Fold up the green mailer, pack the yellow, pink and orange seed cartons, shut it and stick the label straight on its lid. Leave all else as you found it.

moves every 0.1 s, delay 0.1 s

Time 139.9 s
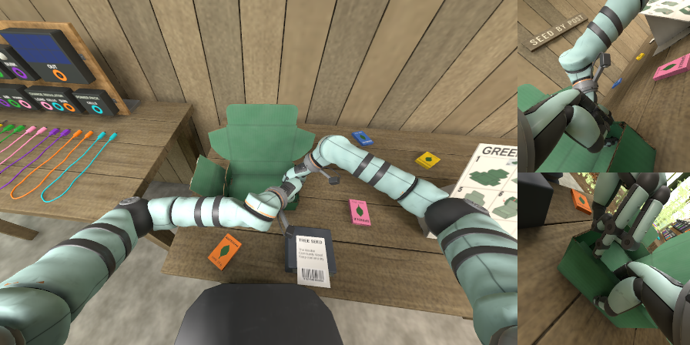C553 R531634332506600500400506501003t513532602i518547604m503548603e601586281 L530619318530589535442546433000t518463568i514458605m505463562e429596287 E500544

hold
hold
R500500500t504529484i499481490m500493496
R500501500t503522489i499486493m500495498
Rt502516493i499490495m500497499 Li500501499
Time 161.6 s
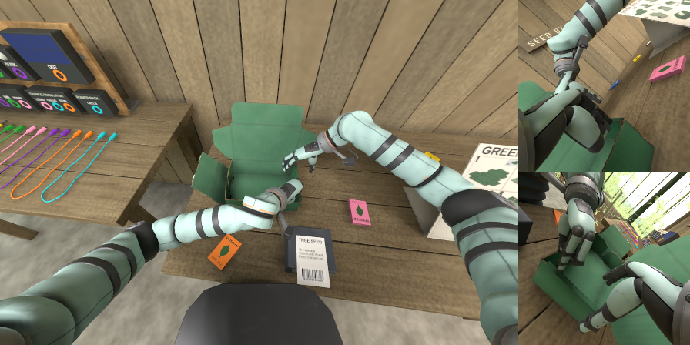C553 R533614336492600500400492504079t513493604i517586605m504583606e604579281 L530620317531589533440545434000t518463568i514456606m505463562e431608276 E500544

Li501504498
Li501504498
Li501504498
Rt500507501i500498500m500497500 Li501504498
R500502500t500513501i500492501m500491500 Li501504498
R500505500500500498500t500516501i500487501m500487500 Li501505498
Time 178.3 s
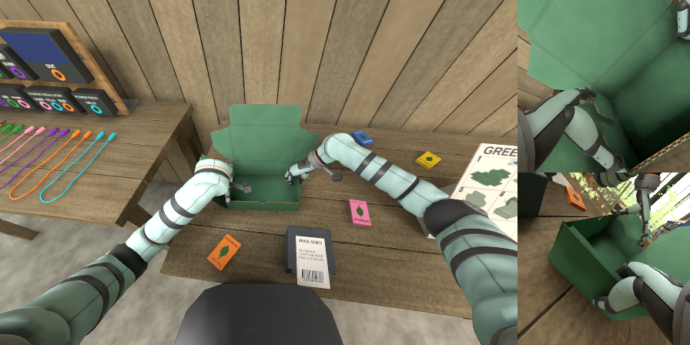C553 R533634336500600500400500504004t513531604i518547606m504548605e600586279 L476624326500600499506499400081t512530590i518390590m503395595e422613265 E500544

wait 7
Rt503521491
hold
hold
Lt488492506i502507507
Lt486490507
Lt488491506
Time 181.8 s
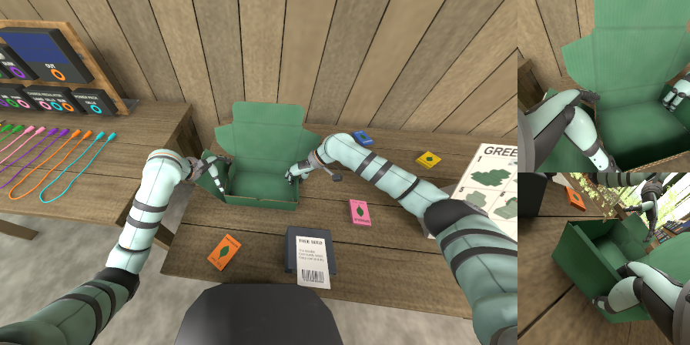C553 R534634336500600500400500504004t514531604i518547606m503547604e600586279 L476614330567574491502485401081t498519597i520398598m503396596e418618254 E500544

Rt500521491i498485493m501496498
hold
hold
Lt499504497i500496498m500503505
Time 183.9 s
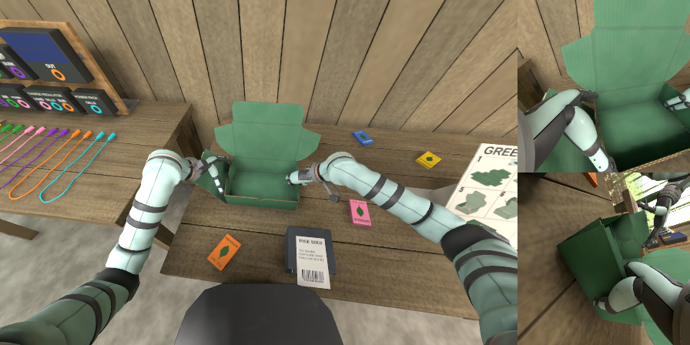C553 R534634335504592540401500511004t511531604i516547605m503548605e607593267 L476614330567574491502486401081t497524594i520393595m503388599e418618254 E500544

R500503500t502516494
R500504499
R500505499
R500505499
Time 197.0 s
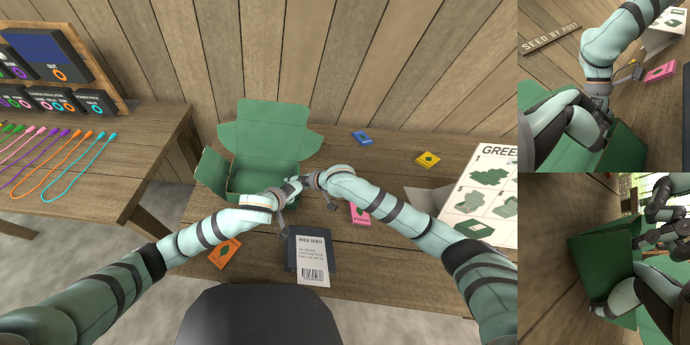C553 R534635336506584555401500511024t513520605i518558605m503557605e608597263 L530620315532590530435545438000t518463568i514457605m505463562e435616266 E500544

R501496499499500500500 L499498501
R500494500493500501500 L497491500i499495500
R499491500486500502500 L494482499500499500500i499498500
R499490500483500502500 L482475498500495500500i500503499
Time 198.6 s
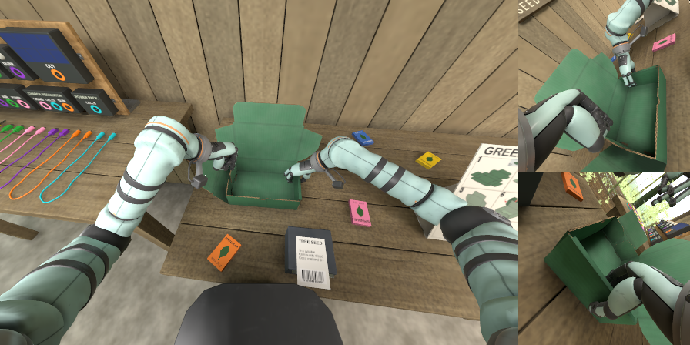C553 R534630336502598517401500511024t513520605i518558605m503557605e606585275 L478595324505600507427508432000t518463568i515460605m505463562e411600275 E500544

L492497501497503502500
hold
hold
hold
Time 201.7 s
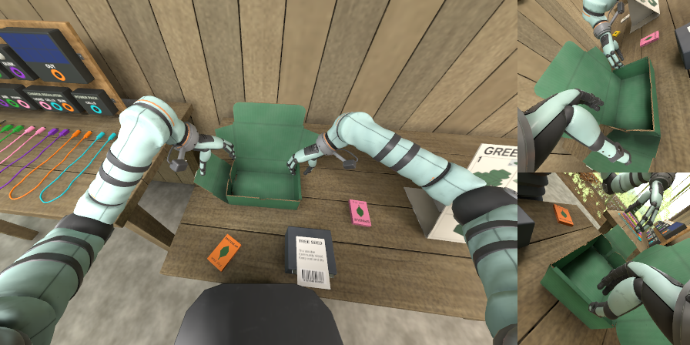C553 R534614333500600501400500509024t513520605i518558605m503557605e607575280 L472595325499600500422499437081t513509603i518411604m503412605e406594277 E500544

hold
Rt504502500i500504500m500501500
Rt523512498i501519500m500510502
Rt539529488i503538494m500537501
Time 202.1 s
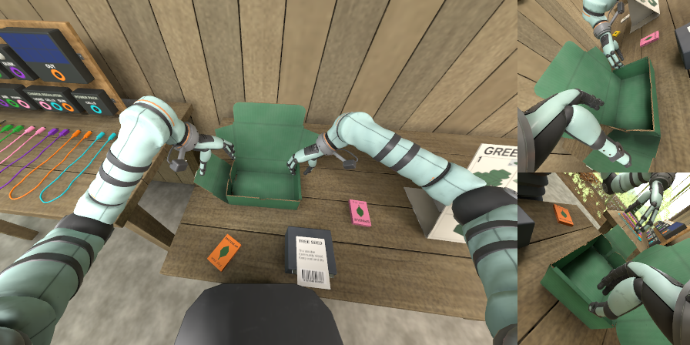C553 R534614333500600501400500509025t513521605i518558605m503557605e607575280 L472595325499600500422499437081t513511603i518412605m503410605e406594277 E500544

Rt540544474i504553481m500553494
Rt521552463i503541480m501559479
Rt499544466i502525482
Rt488528479i501512489
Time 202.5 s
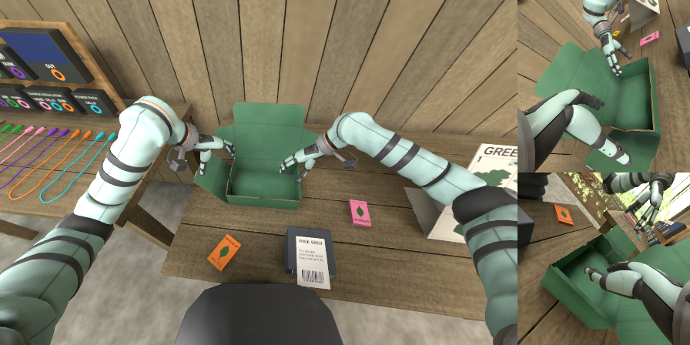C553 R534614333500600501400500509036t559559584i521608593m503608602e607575280 L472595325499600500422499437081t513510603i518413605m503410605e406594277 E500544

Rt493510493i500503498m500505495
Rt495497504i495483514m499482512
Rt494483510i492454525m499441516
Rt485472510i493431520m501416490
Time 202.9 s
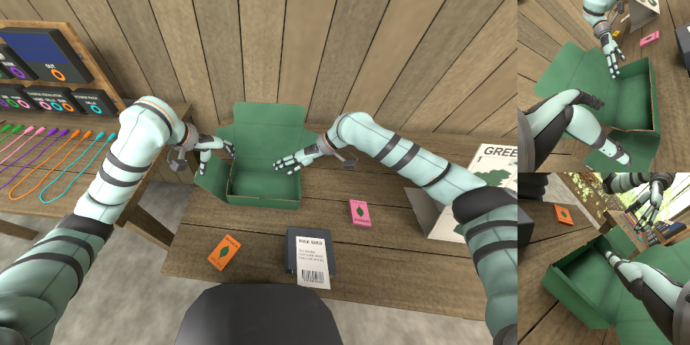C553 R534614333500600501400500509019t551583566i519610592m503618595e607575280 L472595325499600500422499437081t513510603i518413605m503410605e406594277 E500544

Rt474464503i497441508m502429466
Rt473464497m502463462
Rt477463496i501484498
Rt479464494i500491498
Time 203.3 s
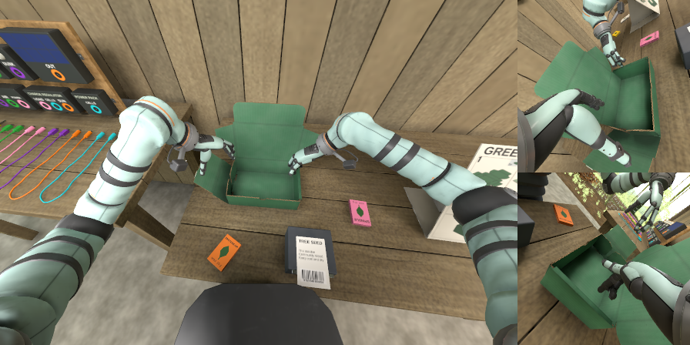C553 R534614333500600501400500509000t542575575i513553607m505538573e607575280 L472595325499600500422499437081t513510603i518413605m503410605e406594277 E500544

Rt480463492i500492499
R501499498501505505500t480462491i499492498m501500498 L490502502501505496500t500495501i500505500m500506500
R502499495504512515500t481462491i499493499 L472509509503516489500i500505500e498522478
R503499493506517522500t483463492i498492498m500500498 L460514513505523485500t500496501i500503500e499525474
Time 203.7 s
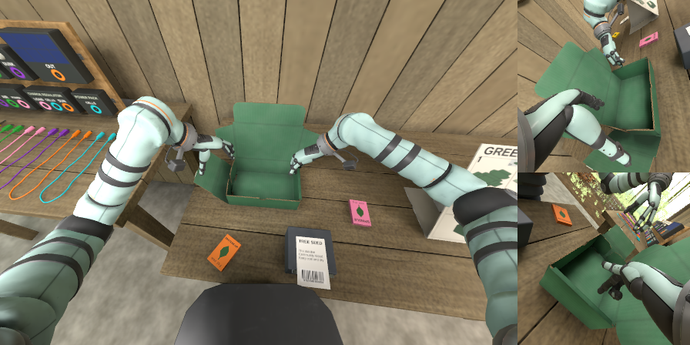C553 R534614333497600501401497512000t540574576i512553607m505536566e608576278 L470595326502600500420502440081t513510604i518414605m503411605e406596276 E500544

R504500493507519524500t484463492i498493499m500500497 L456515514505524484500t500495500i500499499m500505500e499515482
R503503494506516521500t483462490 L456515515505524484500t500496500i500497498e498504493
R503509496504511515500t485463491i498493498 L457516516505524484500i500496498e498495504
R501512497503506509500t485463490i498493498 L457517517505524484500t500496501m500502500e497486514
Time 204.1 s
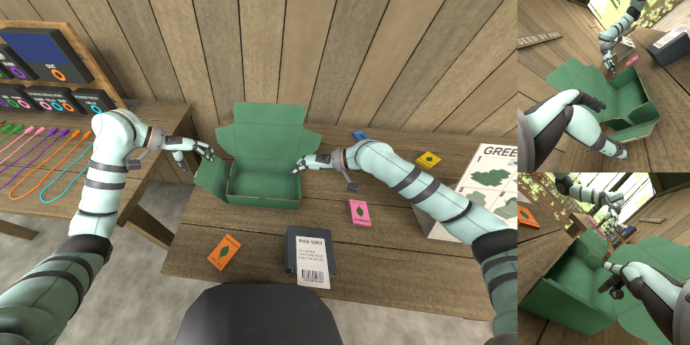C553 R535615331467593515414464535000t541574576i512555608m505536563e615587262 L452602333527596502407527473071t513503604i517421607m503418605e404603268 E500544

R499509499t484461490 L457516517506524484500t499500500i501494498m500500501e497475524
R499505499t484461489i496495498 L467511512505518488500t500501500i501497498
R499504499t486462490i497494498 L485503505503508495500i501497498
R500503498t486463491i496494498 Lt500501500i500498499
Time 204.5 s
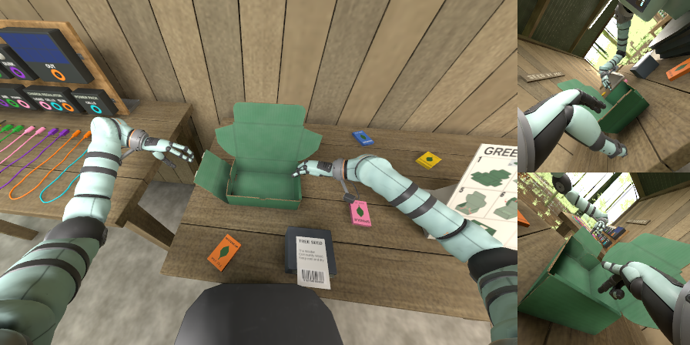C553 R535619331461590519419456538000t541574576i512555608m505536562e615593256 L436609339550587496414550506069t512501605i518419607m503419606e403595275 E500544

Rt486462490i498494498 L500498498i500497498m500500499
Rt486463491i496494498 Li500497498
Rt486462490i497494498 Lt500499500i500493498m500499499
Rt485462490i496494498 Lt500494501i500496499m500501500
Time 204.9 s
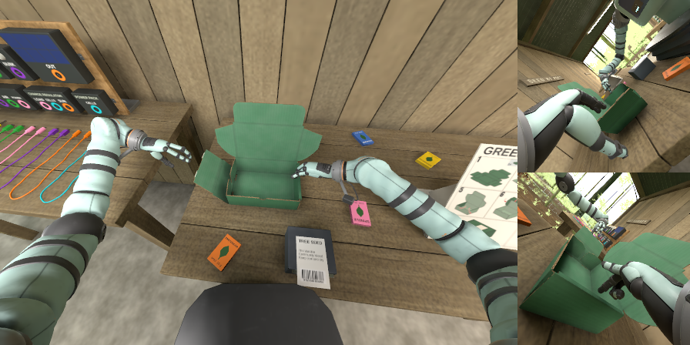C553 R535621331460590519419456538000t541574576i512555608m505536562e614593256 L435609340550587496414550508070t512502605i518420607m503419605e403594276 E500544

R500496499t486463491i498494498 Lt500491501i500499500m500502501
R501490499t486463491i496494498 Lm500503500
R501486499t486463491i497494498 Lm500502500
R500486499t485462490i495494498 Lt500497500
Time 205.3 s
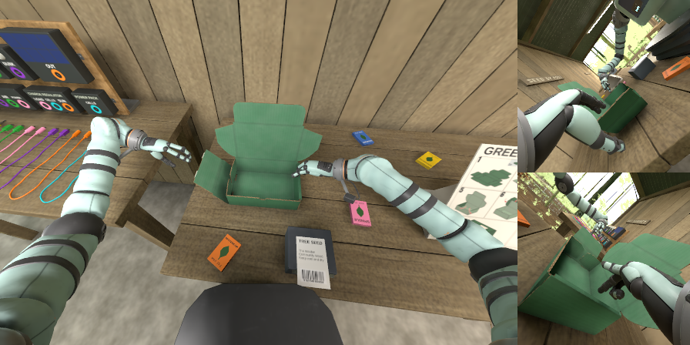C553 R535618331461590519419456538000t541574576i512555608m505536562e615592257 L435609340550587496414550508062t513495606i518419607m503421605e403594276 E500544

R500489499t485462490i497494498 Lt500508499i500495499m500498500
Rt486463491i495494498 Li500498499
Rt486463491i498494498 Li500499499
Rt485462489i495494498 Li500500499
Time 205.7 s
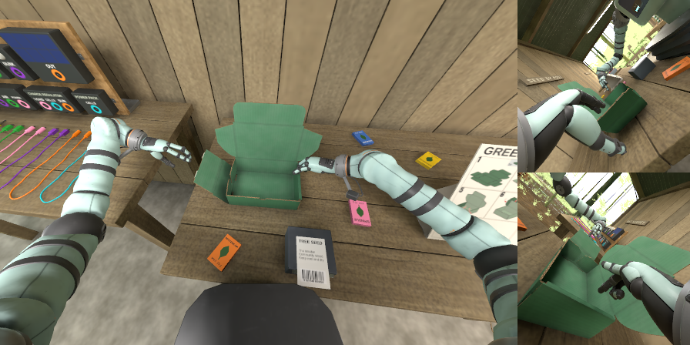C553 R535615331461590519419456538000t541574576i512555608m505536562e616590257 L435609340550587496414550508068t512500605i518418607m503420605e403594276 E500544

Rt486463491i498494498 Li500498499
Rt486463491i495494498 Li500497498
Rt485462490i498494498 Lt500499500i500493498
Rt486463490i495494498 Lt500495501i500495499m500502500
Rt486463490i498494498 Lt500492501i500498500m500503500
Rt485462490i495494498
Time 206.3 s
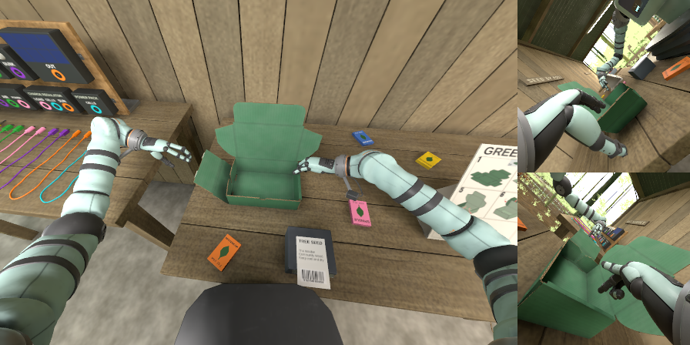C553 R535615331461590519419456538000t541574576i512555608m505536562e616590257 L435609340550587496414550508066t513498605i517418606m503421605e403594276 E500544

Rt485462490i498494498 Lt500495500
Rt486463490i495494498 Lt500497500i500501500
Rt486463491i498494498 Li500501500
Rt485462490i495494498 Li500502500
Rt486464494i497496499m500500501
Rt485461506i496506500m499501510
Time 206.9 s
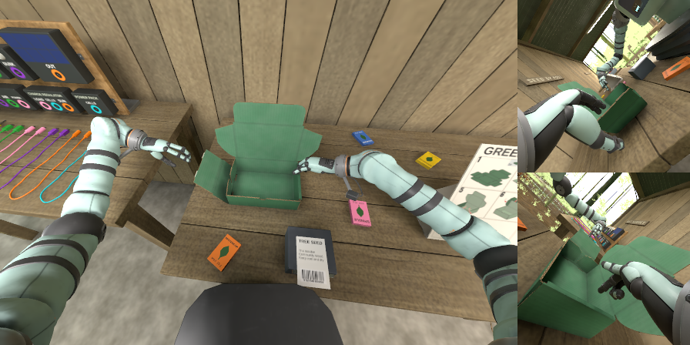C553 R535615331461590519419456538000t541574576i512555608m505536562e616590257 L435609340550587496414550508059t513493606i517421607m503422605e403594276 E500544

Rt484454518i496519499m499509527
Rt484441525i497528496m498533539
Rt481420528i498525495m499550533
Rt477412523m499546517
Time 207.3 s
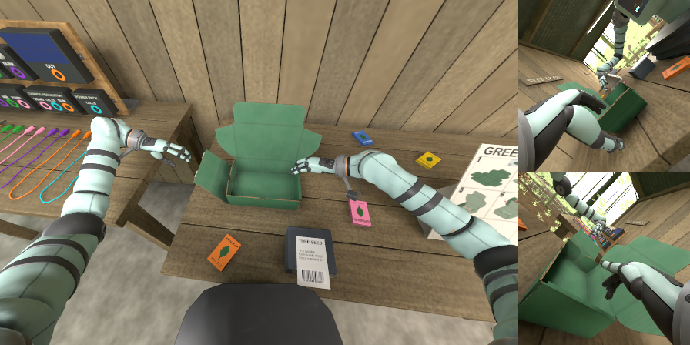C553 R535615331461590519419456538004t549554591i510581606m503560601e616590257 L435609340550587496414550508059t513493606i517421607m503422605e403594276 E500544

Rt474436511i499509497m500523504
Rt486472498m501511500
Rt494491499m501505500
Rt495497500 Lt500509499i500498499m500497500
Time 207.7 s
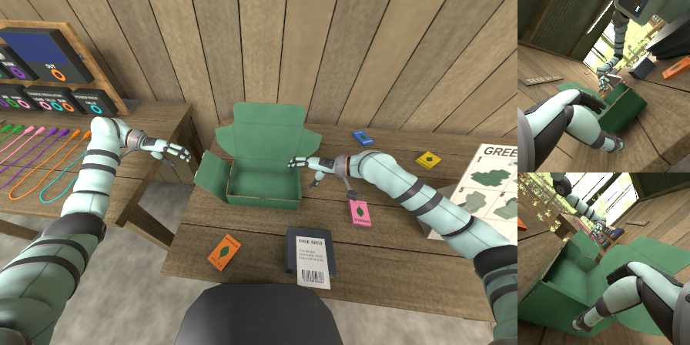C553 R535615331461590519419456538081t522490602i510590603m502587606e616590257 L435609340550587496414550508059t513493606i517421607m503422605e403594276 E500544

Rt496499500
Rt495500500
Ri497500500
Rt511510503i499505498m501504499
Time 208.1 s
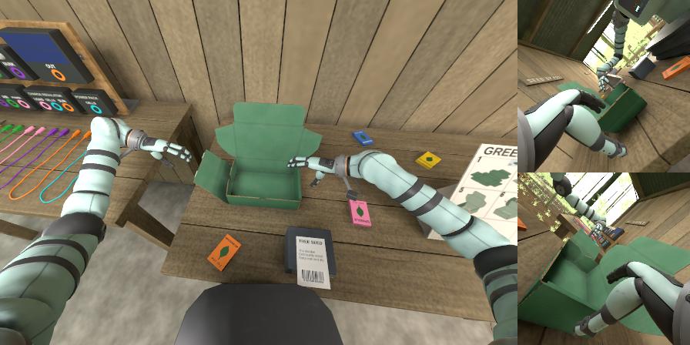C553 R535615331461590519419456538081t516489603i510591603m502588606e616590257 L435609340550587496414550508069t512501605i517419606m503420605e403594276 E500544

Rt537534498i500514492m501511499
Rt548559483i505526483m501527491
Rt533576466i503523484m501534483
Rt500572460i502515488m502527483
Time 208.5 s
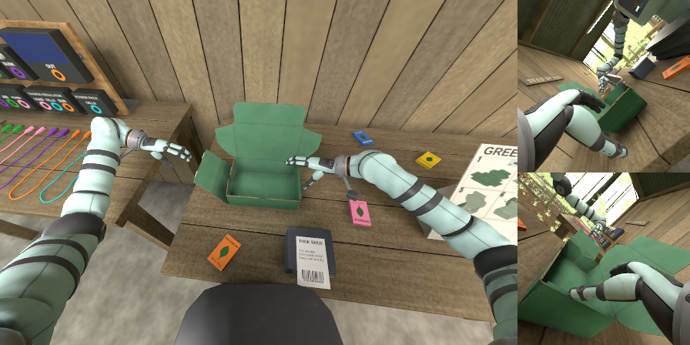C553 R535615331461590519419456538069t558526597i513608593m502607602e616590257 L435609340550587496414550508070t512502605i517419606m503420605e403594276 E500544

Rt483548472i503506495m502514490
Rt483521489i503501499m501506495
Rt490503501i500491508m500493506
Rt495489508i495467520m499461518
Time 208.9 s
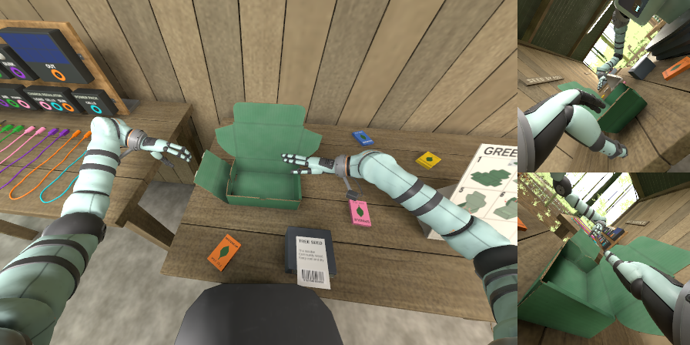C553 R535615331461590519419456538025t551585564i516616587m503628587e616590257 L435609340550587496414550508070t513502605i517419606m503420605e403594276 E500544

Rt490477510i495440519m500422504
Rt481466507i498439511m502420472
Rt474463497m503446458
Rt479473495
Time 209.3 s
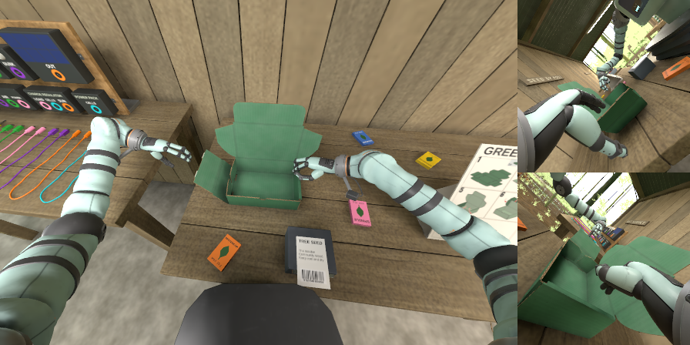C553 R535615331461590519419456538000t536560574i512556608m504545586e616590257 L435609340550587496414550508070t513502605i517419606m503420605e403594276 E500544

Rt486483495i500493498
Rt495494498i499497499m500499496
Rt497496498i499497499
R500501499t498498499i500496499m500500499
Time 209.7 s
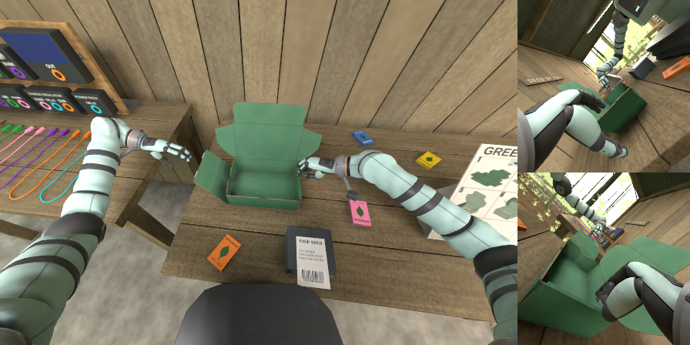C553 R535615331461590519419456538000t520539568i514545606m505536563e616590257 L435609340550587496414550508070t513502605i517419606m503420605e403594276 E500544

R500504499i500498499
R501505499i500497499
R501505499
R500504499i500499500
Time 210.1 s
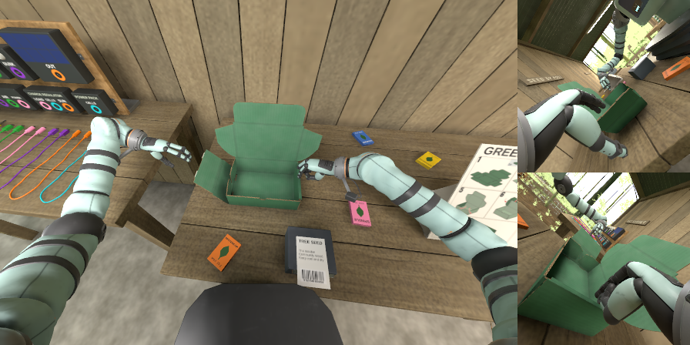C553 R535617331460590519419456538000t518537568i514541605m505536562e615591257 L435609340550587496414550508070t512502605i517419606m503420605e403594276 E500544

R500503499
R500503499i500499500
R499502499
R499502499
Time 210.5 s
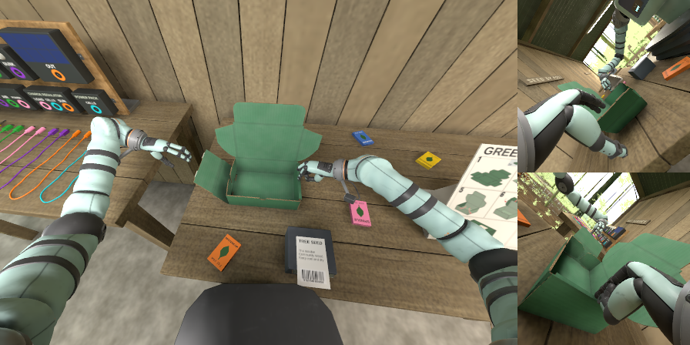C553 R535619331460590519419456538000t518537568i514541605m505536562e615593256 L435609340550587496414550508070t512502605i517419606m503420605e403594276 E500544

R500503499
hold
hold
L502502499
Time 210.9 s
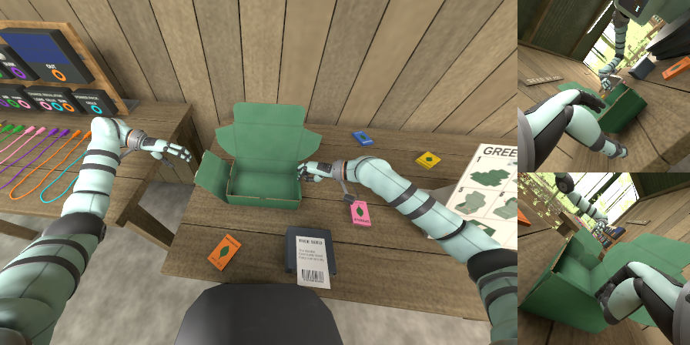C553 R535620331460590519419456538000t518537568i514541605m505536562e615593257 L435609340550587496414550508070t513502605i517419606m503420605e403594276 E500544

L505518498499500496500
L511531497499500491500
L523520497
L534502496500500498500
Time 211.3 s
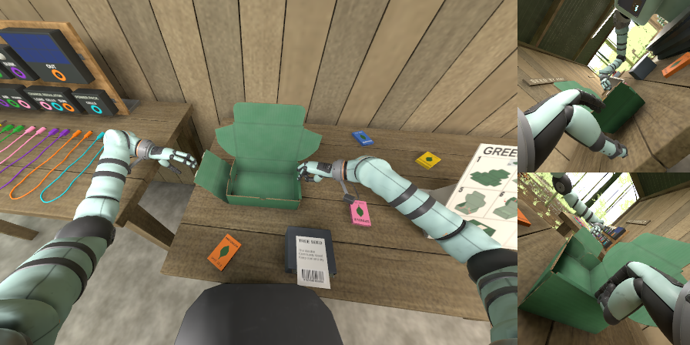C553 R535620331460590519419456538000t518537568i514541605m505536562e615593257 L441618339557582495418557508070t513502605i517419606m503420605e408599275 E500544

L533492496
L528489497
L525490497
L523491497500500500500e513507500
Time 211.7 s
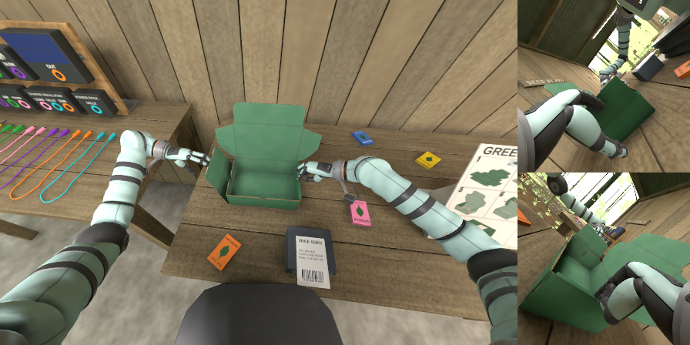C553 R535620331460590519419456538000t518537568i514541605m505536562e614593257 L454615338557582495418557508070t513502605i517419606m503420605e413603274 E500544

L523495497500500501500
L523499497500500502500
Ri500498499 L523501497500500502500
L522501497501500501500
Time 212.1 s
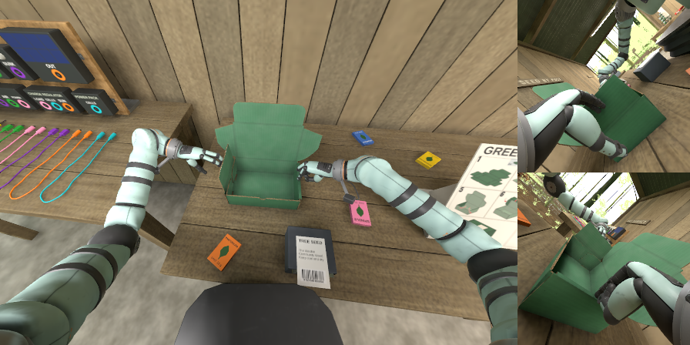C553 R535620331460590519419456538000t518537568i514541605m505536562e614593257 L464614337554584495417555508070t513502605i517419606m503420605e419606273 E500544

L513500498501500501500
Ri500497499
Ri500498500 Li501500499
hold
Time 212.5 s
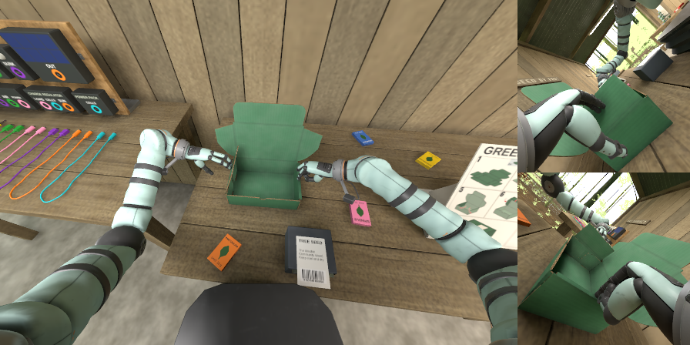C553 R535620331460590519419456538000t518537568i514540605m505536562e615593257 L467615336554584495416554508069t513502605i517420606m503420605e420607273 E500544

hold
Li501499500
L502498499
L507497499500500502500i500498500
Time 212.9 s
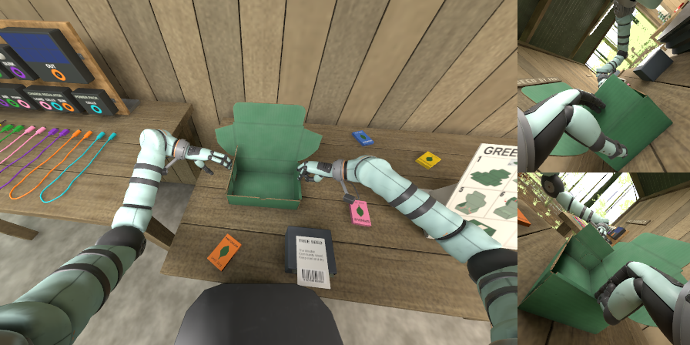C553 R535620331460590519419456538000t518537567i515540604m505536562e615593257 L468615336554584495416554508069t513502605i518421605m503420605e420607273 E500544

Ri500501500 L513497498500500504500
Ri500501500 L517499497501500505500
L518503497501500507500
L518507498501500508500i500497500
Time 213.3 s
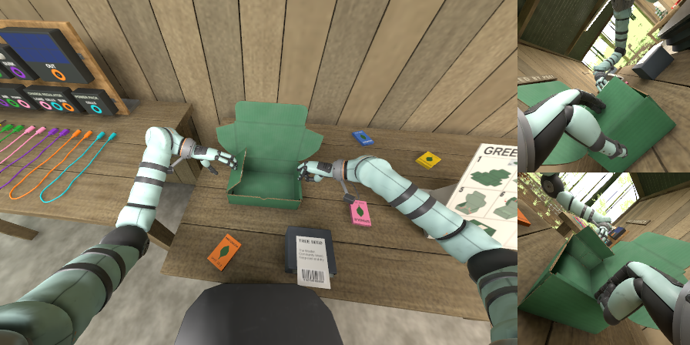C553 R535620331460590519419456538000t518537567i515539604m505536562e615593257 L473615336548587496413548508068t513502605i518421605m503421605e422607273 E500544

L517510498501500509500i500497500m500498500e513502502
L513511498500500509500i500499500e512502502
L508511499501500509500i500501500m500497500
L504509499501500509500i500502500m500497500
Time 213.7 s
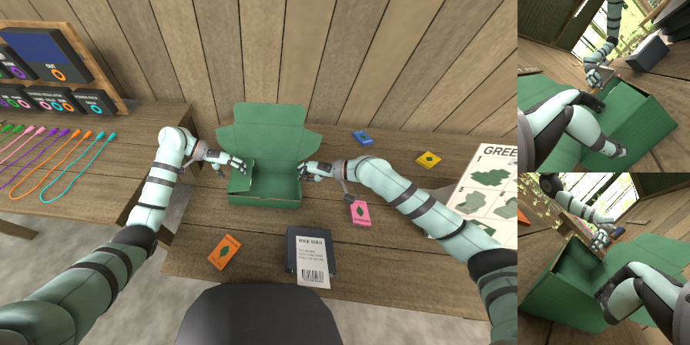C553 R535620331460590519419456538000t518537567i515539604m505536562e614593257 L478620335536593497407537509070t513502605i518418605m504420605e427608274 E500544

L502506499501500508500
Ri500502501 L501503499501500505500
Lm500499501
Lm500500501
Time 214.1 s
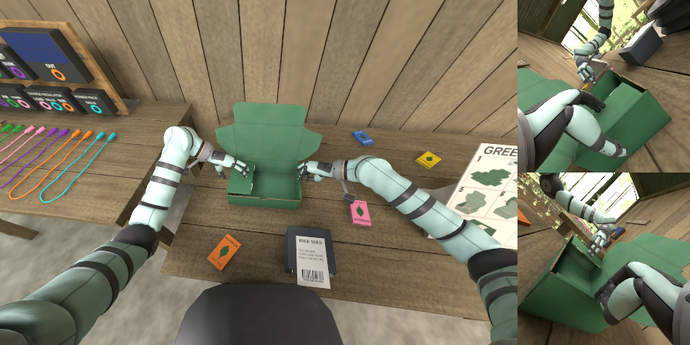C553 R535620331460590519419456538000t518537567i515540605m505536562e614593257 L479622335527596498404527509071t513502605i518419605m504418605e427608274 E500544

hold
Lm500501500
Ri499500500 L500499500500500501500t500498500i500504500m500502500
L501501500500500503500t500496500i500506500m500504500
